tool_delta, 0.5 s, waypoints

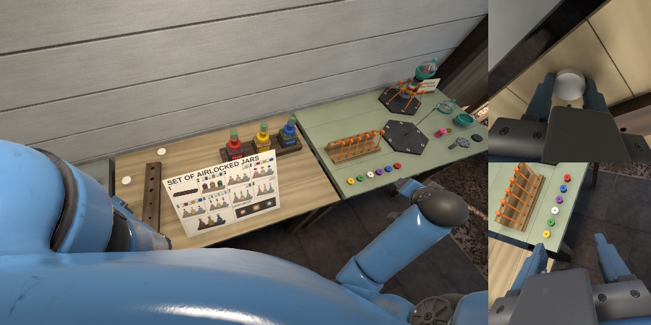R 515 571 235, 46 74 48, 71 1 -70, 68. L -521 869 237, 0 100 -1, 50 1 86, 42. Base. Camera 887, 0 86 51, 100 0 0

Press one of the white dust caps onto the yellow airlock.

R500500500500500500501 L506546431499501511489 B500500500
